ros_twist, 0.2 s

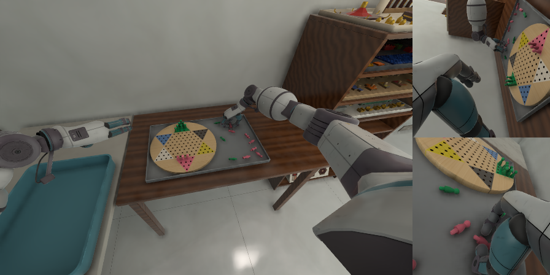R 785 -504 5, 1 -1 -100, 36 93 0, 9, tips 24 37 133, 26 79 135, 9 54 93. L 730 113 266, 72 -24 -66, 12 97 -22, 119, tips 21 14 152, 30 -130 154, 6 -130 154. Base. Camera 187 -35 685, 62 -30 -72, -44 -90 0

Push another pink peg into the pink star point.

right_twist: {linear: {x: 0.000, y: -0.005, z: -0.001}, angular: {x: 0.00, y: 0.00, z: 0.00}}
right_gripper: {position: 0.006}
right_thumb: {thumb_x: 0.003, thumb_y: 0.017, thumb_z: 0.000}
right_index: {index_x: 0.000, index_y: -0.013, index_z: -0.001}
right_middle: {middle_x: 0.000, middle_y: 0.000, middle_z: 0.000}
left_twist: {linear: {x: 0.000, y: 0.000, z: 0.000}, angular: {x: 0.00, y: 0.00, z: 0.00}}
left_gripper: {position: 0.119}
left_thumb: {thumb_x: 0.000, thumb_y: 0.000, thumb_z: 0.000}
left_index: {index_x: 0.000, index_y: 0.000, index_z: 0.000}
left_middle: {middle_x: 0.000, middle_y: 0.000, middle_z: 0.000}
cmd_vel: {linear: {x: 0.000, y: 0.000}, angular: {z: 0.00}}
